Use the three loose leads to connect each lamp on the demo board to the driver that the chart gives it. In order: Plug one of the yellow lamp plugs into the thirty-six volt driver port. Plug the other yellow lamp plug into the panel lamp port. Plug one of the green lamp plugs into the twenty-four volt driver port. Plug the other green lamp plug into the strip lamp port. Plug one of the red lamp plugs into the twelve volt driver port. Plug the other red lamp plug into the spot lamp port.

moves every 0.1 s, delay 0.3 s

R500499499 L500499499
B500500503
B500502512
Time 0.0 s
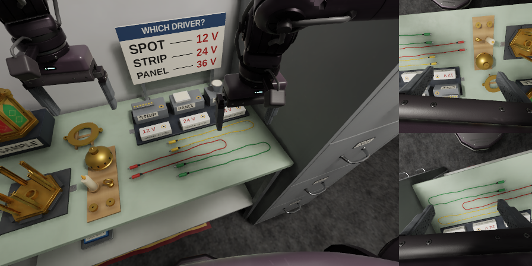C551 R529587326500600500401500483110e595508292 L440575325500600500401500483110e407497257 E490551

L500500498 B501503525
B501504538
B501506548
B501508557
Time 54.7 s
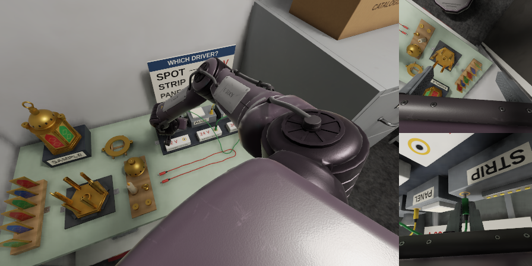C554 R479684408516564575402500521011e513577344 L394574263500600500436500423110e413497189 E450553

R502510498
R502511498
hold
hold
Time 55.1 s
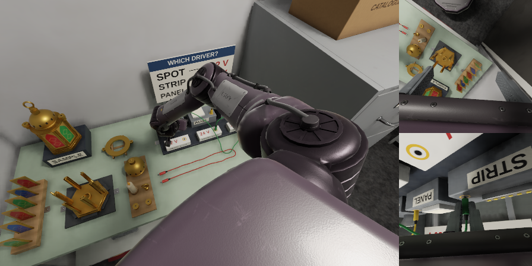C553 R479686409516563576402500521011e512579343 L394574263500600500436500423110e413497190 E450553

R501505498
R501502498
R501500499
R501498499
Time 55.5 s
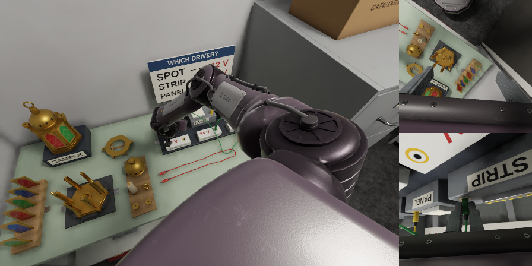C553 R479686409516563576402500521011e512579343 L394574263500600500436500423110e413497190 E450553

hold
hold
hold
hold
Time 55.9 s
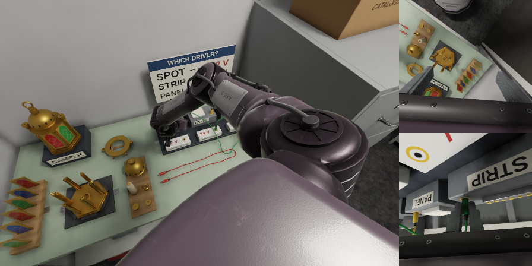C554 R479686408516565575402500521011e512578343 L394574263500600500436500423110e413497188 E450553

hold
R501497499
hold
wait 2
R501497498501500500517
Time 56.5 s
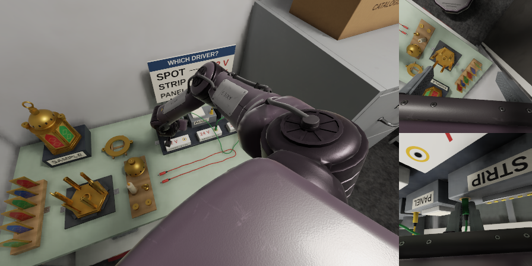C554 R479686408516565574402500521011e513578343 L394574263500600500436500423110e413497188 E450553

hold
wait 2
R500499498
hold
hold
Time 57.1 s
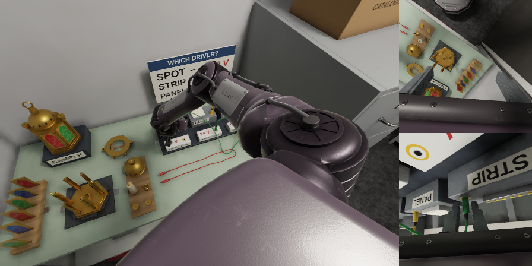C554 R480685408516564575402500521028e513578343 L394574263500600500436500423110e413497188 E450553

hold
hold
hold
R500493493
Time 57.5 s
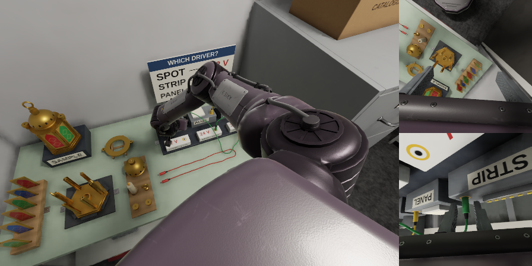C554 R479685408516564575402500521028e513578343 L394574263500600500436500423110e413497189 E450553

R498486487
R497472482
R497459480
R497447484499500501500
